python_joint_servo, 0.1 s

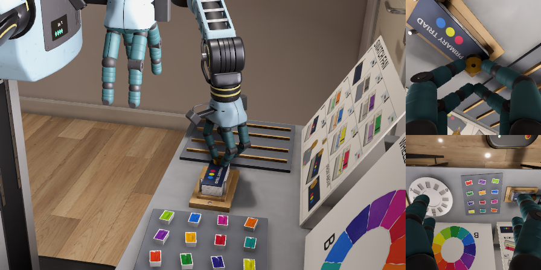R joints 139 79 -110 115 -69 112 129, 365 -348 320, 0 0 -100, 0 100 0, 112, tips 19 -66 131, 19 66 131, -19 66 131, -19 -66 131. L joints 91 -3 -107 69 -87 76 -155, 481 -63 60, 6 6 -100, -68 73 0, 18, tips 18 17 130, 19 -17 131, -19 -6 127, -19 7 128. Torso joints 637. Base. Camera 579 -1091 611, -13 89 -44, 99 16 3
right.servo_j([2.427, 1.377, -1.911, 2.009, -1.201, 1.952, 2.247])
right.gripper.move(0.112)
right.move_thumb(0.019, -0.066, 0.131)
right.move_index(0.019, 0.066, 0.131)
right.move_middle(-0.019, 0.066, 0.131)
right.move_ring(-0.019, -0.066, 0.131)
left.servo_j([1.584, -0.056, -1.873, 1.198, -1.524, 1.326, -2.704])
left.gripper.move(0.018)
left.move_thumb(0.018, 0.017, 0.130)
left.move_index(0.019, -0.017, 0.131)
left.move_middle(-0.019, -0.006, 0.127)
left.move_ring(-0.019, 0.007, 0.128)
torso.move(0.637)
base.move(0.000, 0.000, 0.000)

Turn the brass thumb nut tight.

left.servo_j([1.580, -0.058, -1.871, 1.194, -1.533, 1.319, -2.872])
left.gripper.move(0.002)
left.move_thumb(0.018, 0.009, 0.128)
left.move_index(0.018, -0.003, 0.126)
left.move_middle(-0.019, -0.002, 0.126)
left.move_ring(-0.019, 0.003, 0.126)
